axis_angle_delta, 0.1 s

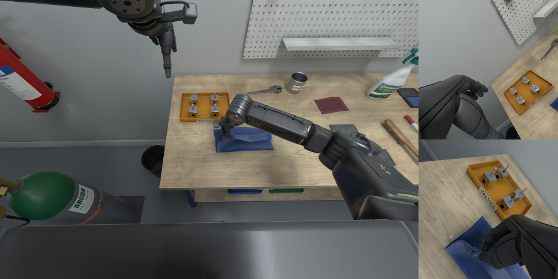R 492 -79 92, -30 -8 -95, 92 24 -31, 0, tips 11 30 105, 21 42 105, 5 44 105, -9 36 47, -18 35 43. L 492 87 432, 0 0 -100, -100 0 0, 81, tips 13 10 103, 18 -89 104, 3 -90 105, -11 -90 102, -24 -88 86. Camera 123 -1 673, 51 -1 -86, -2 -100 0

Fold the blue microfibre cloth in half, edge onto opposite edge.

right position: 2.8 1.5 -1.6; rotation: -0.12 0.50 -0.86 9.7; thumb: 0.2 1.6 -0.5; index: -0.3 -0.6 -0.2; middle: 0.0 -0.6 -0.3; ring: 0.0 -0.1 0.0; little: 0.1 -0.1 0.0
left position: -0.1 0.0 0.0; rotation: -0.59 -0.75 0.29 0.1
